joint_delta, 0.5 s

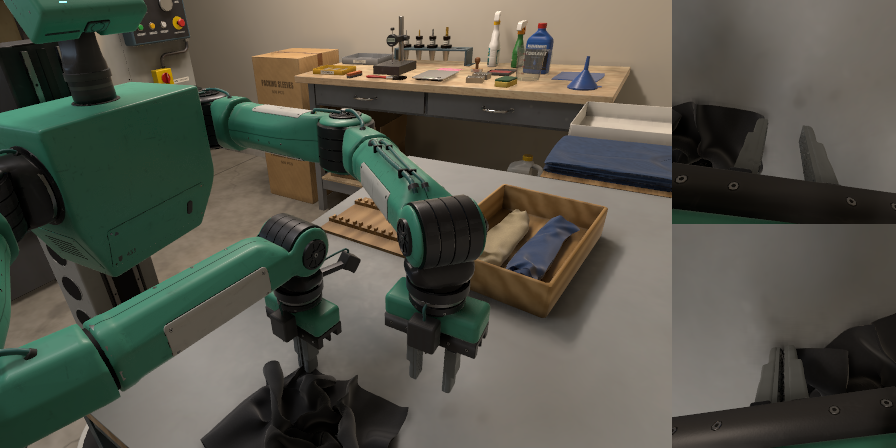R joints 83 33 -87 109 -97 92 0, 528 -97 14, 0 0 -100, 97 -24 0, 3. L joints 91 -8 -87 42 89 -92 -45, 721 -96 75, 0 0 -100, 100 -9 0, 33. Torso joints 501. Base. Camera 827 -490 514, -45 76 -48, 88 48 -6

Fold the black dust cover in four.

R498501499505501501504502 L500500500499500500499500 B500500500
